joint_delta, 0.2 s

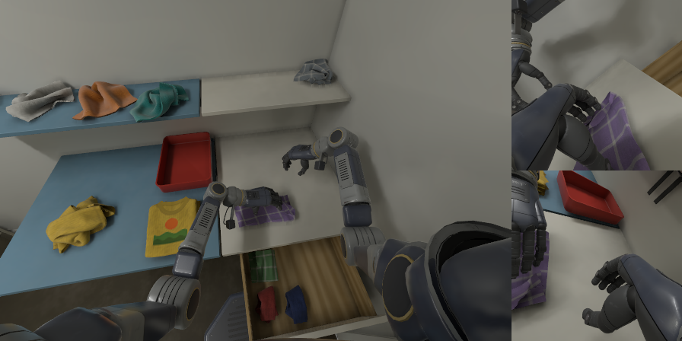R joints 33 34 -22 71 47 -83 -58, 556 -250 876, 0 5 -100, 65 76 3, 40, tips 15 19 124, 21 74 125, 4 74 125, -12 75 121, -28 76 109. L joints -28 25 11 54 61 -69 -94, 441 -134 798, 0 -44 -90, 4 90 -44, 86, tips 8 17 120, 22 -84 127, 4 -83 129, -13 -78 124, -31 -77 110. Torso joints 637. Base. Head -10 52. Camera 112 -19 1491, 60 -10 -79, -17 -98 0

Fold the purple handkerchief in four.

R500500500500500500500499t500500500i500500500m500500500r500500500l500501499 L500500501497502500496487t507491504i499496499m500514496r501507498l503502500 B500500500
